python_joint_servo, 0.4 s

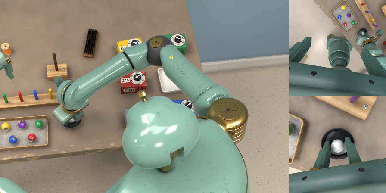R joints 89 17 -101 91 97 -90 105, 509 -43 23, 17 -2 -98, 0 -100 2, 32. L joints 128 20 -96 63 163 -135 95, 554 151 385, 0 0 -100, 0 -100 0, 110. Torso joints 297. Camera -129 352 1472, 32 -38 -87, -70 -71 6
right.servo_j([1.556, 0.289, -1.759, 1.583, 1.686, -1.575, 1.838])
right.gripper.move(0.032)
left.servo_j([2.238, 0.357, -1.669, 1.104, 2.850, -2.361, 1.662])
left.gripper.move(0.110)
torso.move(0.297)

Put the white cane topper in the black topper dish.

right.servo_j([1.658, 0.306, -1.734, 1.649, 1.808, -1.650, 1.883])
right.gripper.move(0.048)
left.servo_j([2.238, 0.358, -1.669, 1.104, 2.850, -2.360, 1.663])
